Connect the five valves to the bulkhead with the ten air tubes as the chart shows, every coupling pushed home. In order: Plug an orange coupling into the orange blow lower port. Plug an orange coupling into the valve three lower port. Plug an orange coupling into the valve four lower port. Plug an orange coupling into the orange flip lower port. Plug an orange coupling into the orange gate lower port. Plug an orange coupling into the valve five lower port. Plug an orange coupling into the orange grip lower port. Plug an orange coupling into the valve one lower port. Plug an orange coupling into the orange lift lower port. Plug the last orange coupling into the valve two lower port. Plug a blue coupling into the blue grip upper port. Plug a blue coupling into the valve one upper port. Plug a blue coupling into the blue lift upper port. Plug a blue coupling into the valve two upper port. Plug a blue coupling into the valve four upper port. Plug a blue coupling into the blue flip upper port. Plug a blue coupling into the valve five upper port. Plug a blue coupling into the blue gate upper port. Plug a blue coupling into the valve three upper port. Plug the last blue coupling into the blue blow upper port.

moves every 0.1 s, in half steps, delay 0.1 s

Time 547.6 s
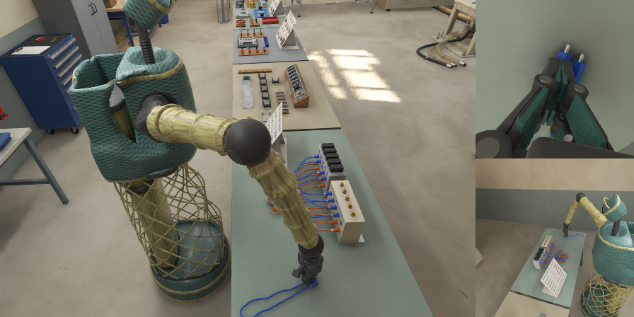C541 R554774394508600502540499408015e498608394

R508448506
R508438508
R506450508
R506472506
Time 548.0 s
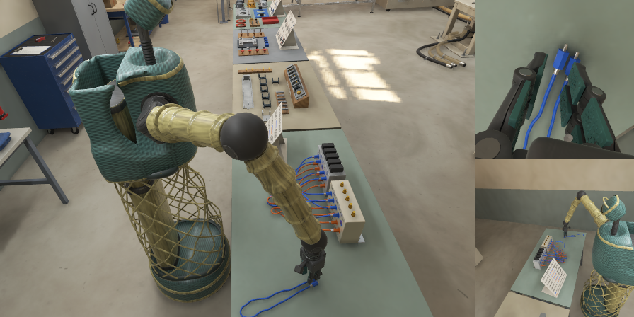C541 R555764395507600502540499408028e495600395

hold
hold
R498502498
hold
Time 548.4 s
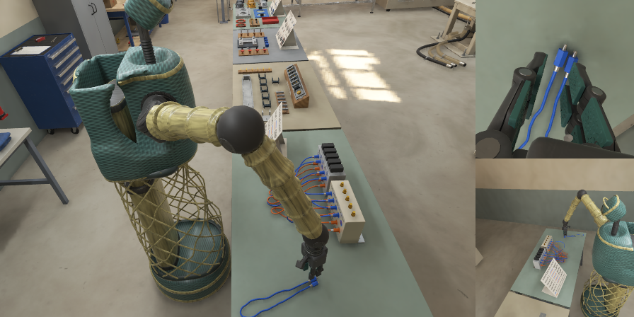C541 R556762395507600502540499408028e494599394

hold
R490506502498502502494
R480514497498504504500
R468526490498504506500
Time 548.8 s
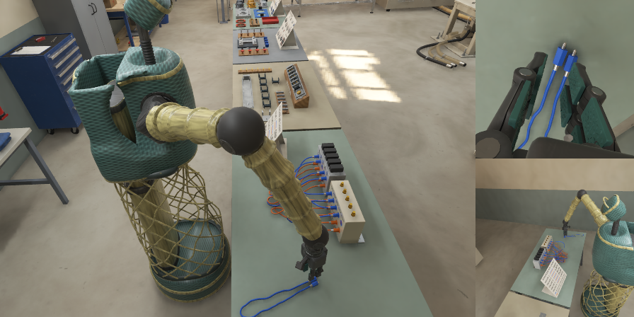C541 R555763395506600501539499408022e495600395

R463536486498506508500
R465540486498506508500
R476534491498504504500
R488524497498502502500
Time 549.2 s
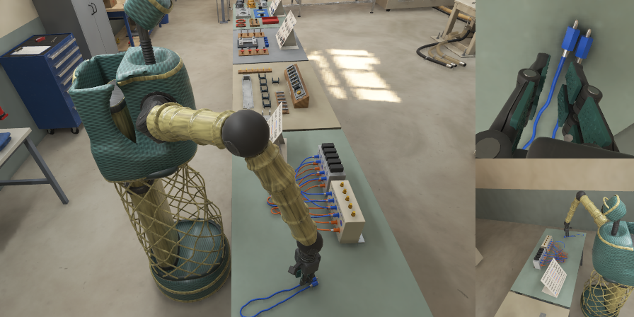C541 R548771392501600500536499407022e499604396

R496514502
R500506504
hold
hold
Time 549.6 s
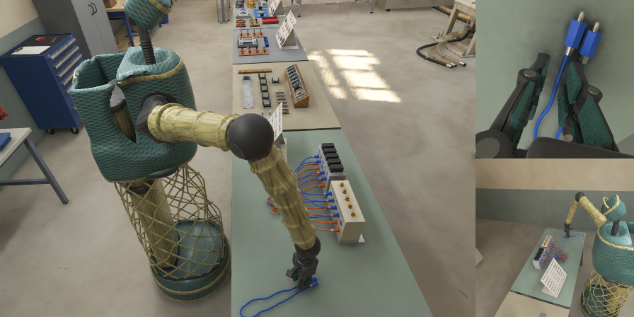C541 R547774392500600499535499406022e500606397

hold
hold
hold
R498502502
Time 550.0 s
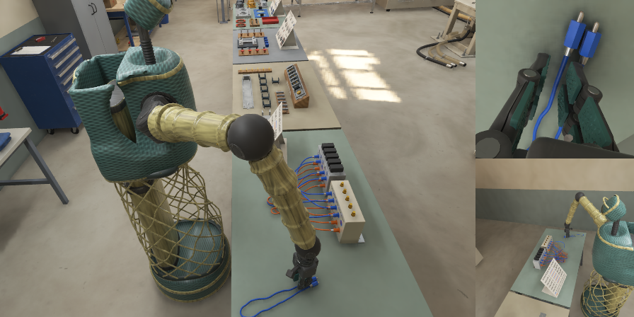C541 R547774392500600499535499406022e500606397

R498506502
R500508502
R500510502
R500510502
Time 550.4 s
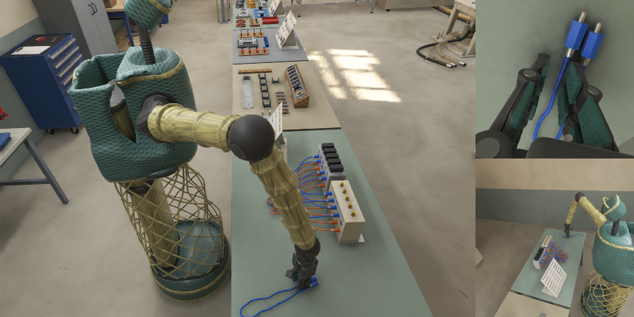C541 R547775392500600499535499406022e501607397

R500506502
R500502502
hold
hold
R500500500500500500534
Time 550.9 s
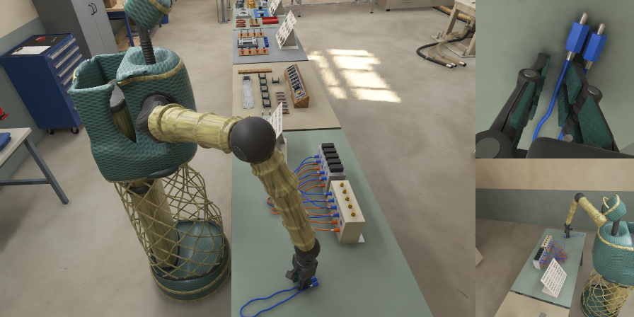C541 R547777392500600499535499406022e501608397

R500502496
R502504494
R502504492
hold
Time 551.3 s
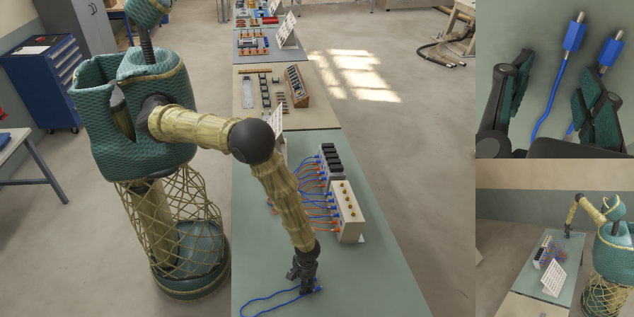C541 R547777391500600499535499406056e501609395

R500502498
hold
hold
R504502500498500498472
R510500502
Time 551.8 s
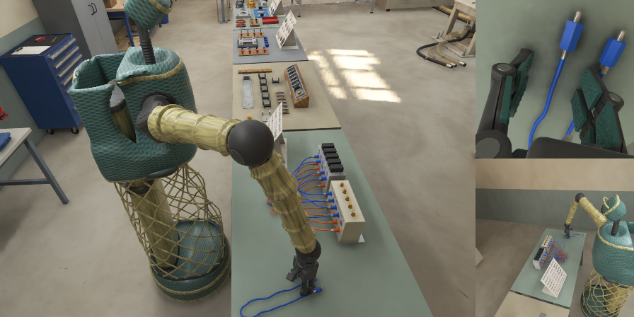C541 R547777391500600500535499406056e500609395

R520500507500500496500
R526500509502498492500
R528498509502498492500
R524498509500500492500
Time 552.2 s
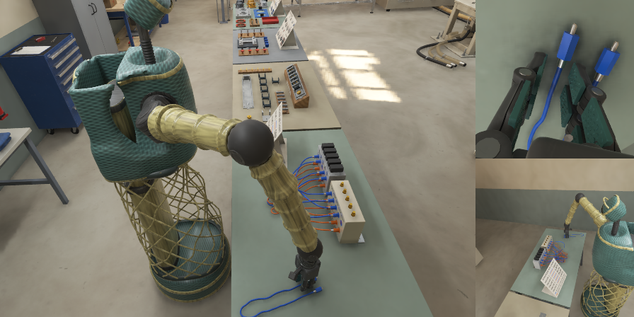C541 R551776392504600501536500407029e500610394

R516500509500500494500
R508500506
hold
hold
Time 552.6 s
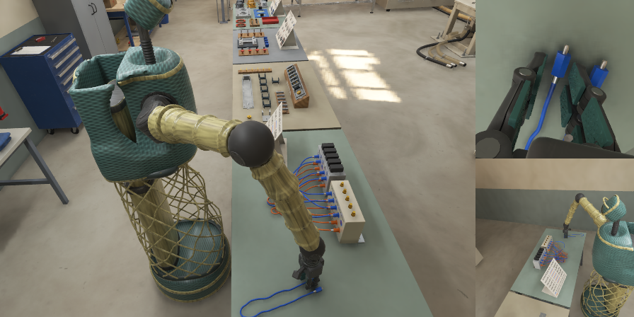C541 R555776394506600501536499407029e500610395

hold
R496500500
R492498498
hold
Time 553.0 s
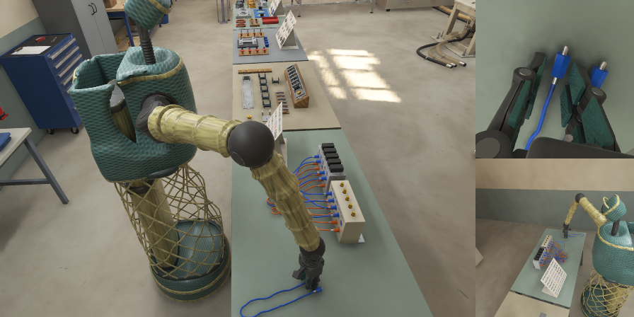C541 R554776393507600501536499407029e500610395

hold
hold
hold
R500502502
R500504502
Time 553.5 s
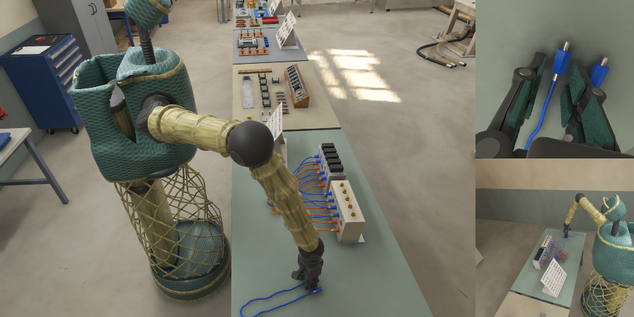C541 R554776393507600501536499407029e500610395

R500498502
hold
hold
hold
